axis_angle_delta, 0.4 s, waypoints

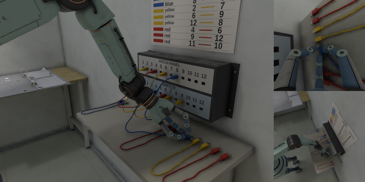R 625 -121 29, 47 -57 -68, -43 52 -74, 21, tips 0 -18 147, 16 9 146, -16 10 147. Base. Camera 126 -531 414, 55 76 -34, 80 -59 -3

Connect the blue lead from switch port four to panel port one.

position: 0.4 -0.5 -1.5; rotation: -0.07 -0.84 0.54 0.5; gripper: 2.0; thumb: 0.0 0.0 0.1; index: 0.0 0.0 0.0; middle: 0.0 0.0 0.0
base: 0.0 0.0 0.0
